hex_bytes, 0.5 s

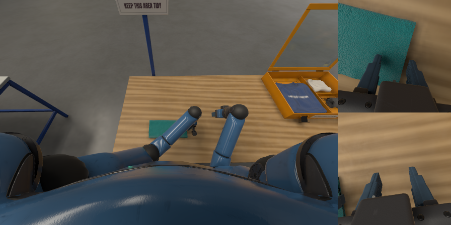R 323 657 363, -1 90 44, 100 0 2, 50. L 114 760 308, -12 99 0, 99 12 2, 46. Base. Head 0 60. Camera 788, 0 87 50, 100 0 0

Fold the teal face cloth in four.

80080080080080080076E7EA80F85D83A80080E81A800800800800800
